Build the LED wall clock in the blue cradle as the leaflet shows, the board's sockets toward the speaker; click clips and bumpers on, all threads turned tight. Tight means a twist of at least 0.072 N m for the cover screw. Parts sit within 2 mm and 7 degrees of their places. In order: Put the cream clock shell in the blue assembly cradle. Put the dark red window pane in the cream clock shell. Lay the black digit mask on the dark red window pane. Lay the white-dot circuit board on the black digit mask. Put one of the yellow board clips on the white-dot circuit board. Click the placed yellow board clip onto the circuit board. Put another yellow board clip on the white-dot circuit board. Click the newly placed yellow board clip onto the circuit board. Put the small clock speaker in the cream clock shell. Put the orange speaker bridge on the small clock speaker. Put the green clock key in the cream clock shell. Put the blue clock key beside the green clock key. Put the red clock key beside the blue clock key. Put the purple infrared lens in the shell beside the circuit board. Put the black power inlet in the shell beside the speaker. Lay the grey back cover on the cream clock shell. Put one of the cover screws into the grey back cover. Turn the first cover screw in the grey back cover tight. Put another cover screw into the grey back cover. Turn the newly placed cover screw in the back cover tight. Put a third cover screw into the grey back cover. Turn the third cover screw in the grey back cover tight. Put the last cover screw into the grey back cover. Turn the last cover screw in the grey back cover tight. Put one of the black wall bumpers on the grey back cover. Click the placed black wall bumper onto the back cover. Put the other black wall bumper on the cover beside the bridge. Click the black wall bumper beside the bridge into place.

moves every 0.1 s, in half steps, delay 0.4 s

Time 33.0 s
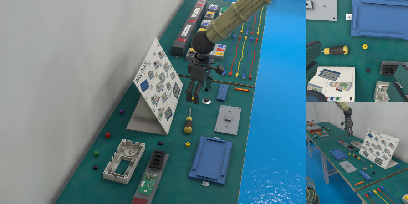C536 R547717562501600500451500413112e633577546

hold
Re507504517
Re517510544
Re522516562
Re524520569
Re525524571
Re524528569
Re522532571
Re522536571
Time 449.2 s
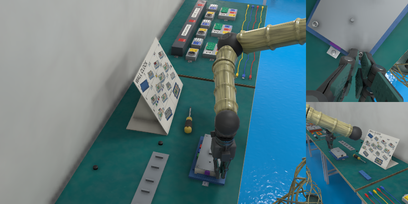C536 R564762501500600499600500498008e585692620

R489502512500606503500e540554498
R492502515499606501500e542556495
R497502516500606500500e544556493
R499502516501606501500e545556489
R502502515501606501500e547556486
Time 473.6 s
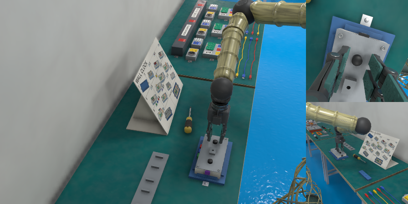C536 R566756546501600500596499471036e604667656

hold
R499500499
hold
hold
R501486499
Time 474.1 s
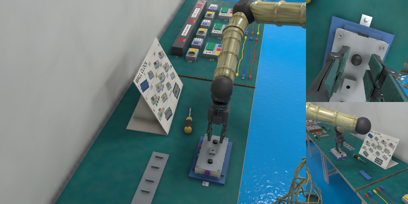C536 R566756546501600500596499471036e604667656

R505468497500500500540
R526440491500500500540e502474510
R550418483500500500540e505472512
R569408476500500500540e500468508
R575414476500500500540e498468506
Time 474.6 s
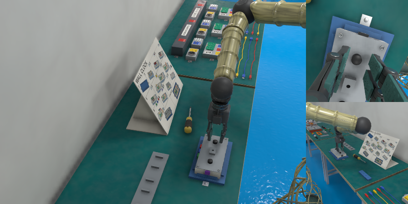C536 R566755546501600500596499471036e604666656

R550434483e496476502
R524458492
R507480498
hold
hold
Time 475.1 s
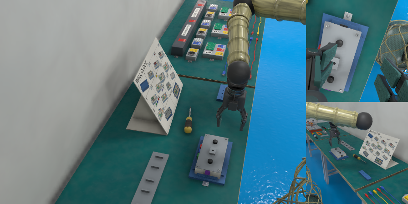C536 R580734542500600500596500471076e605658658

hold
hold
hold
hold
hold
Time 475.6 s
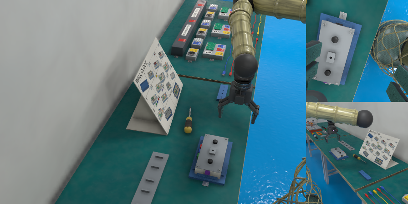C536 R583728541501600500596499471112e604656658

hold
hold
hold
hold
hold
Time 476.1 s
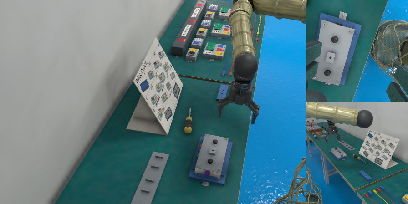C536 R583728541501600500596499471112e604656658

hold
hold
hold
hold
hold
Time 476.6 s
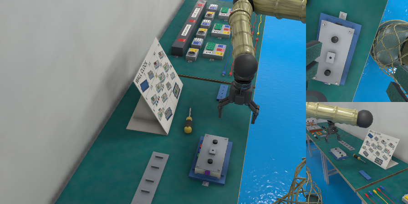C536 R583728541501600500596499471112e604656658

done
